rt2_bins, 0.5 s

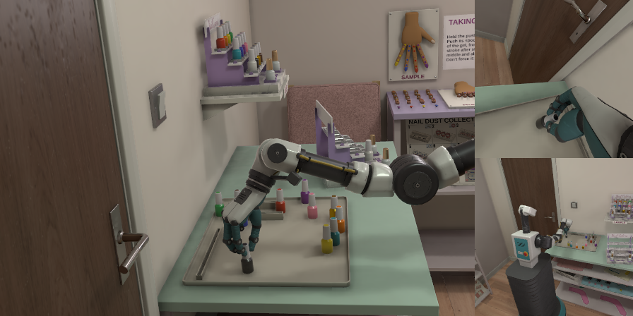R 719 -70 65, 0 0 -100, 73 69 0, 10, tips 15 34 124, 24 57 125, 6 60 125, -9 40 61, -21 40 55. Base. Camera 474 1148 691, 19 -93 -31, -98 -17 -8

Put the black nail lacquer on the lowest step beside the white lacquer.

0 110 85 171 128 125 87 255 128 128 128 128 128 128 128 128 128 128 128 126 127 129 126 128 128 128
